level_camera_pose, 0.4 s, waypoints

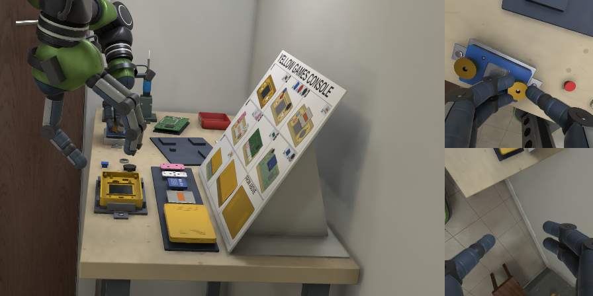R -126 254 889, 45 89 1, 87 -44 -22, 59, tips 0 -38 145, 12 38 147, -12 38 147. L -200 399 1602, 0 100 2, 47 1 -88, 13, tips 0 17 143, 12 -14 145, -12 -13 145. Base. Camera 443, 2 26 97, 100 -9 0
R468564472545589501587456478059t500500500i500500500m500500500 L450600651500600502547501412013t500500500i500500500m500500500 B500500500

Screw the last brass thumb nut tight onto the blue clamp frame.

Ri500501500m500501500 L449600650500600500445500416000t500485494i500507497m500511496
